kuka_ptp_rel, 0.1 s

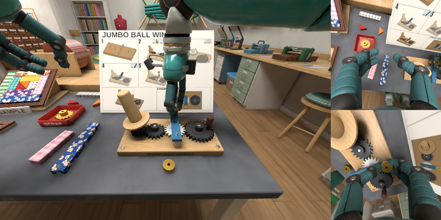R joints 80 28 -62 80 73 -93 85, 493 -25 72, 0 0 -100, 94 -33 0, 16, tips 0 -17 145, 12 16 147, -12 16 146. L joints 76 82 -62 135 -121 76 -6, 462 244 201, 58 1 -81, 11 -99 7, 31, tips 0 25 146, 12 -24 147, -12 -23 146. Torso joints 476. Base. Head 0 32. Camera 198 0 251, 85 0 -53, 0 -100 0

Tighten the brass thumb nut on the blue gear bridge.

R: PTP_REL {A1 -0.82, A2 -0.62, A3 1.45, A4 -0.21, A5 -1.19, A6 -1.10, A7 12.51}
R: GRIP(1.6)
L: GRIP(31.5)
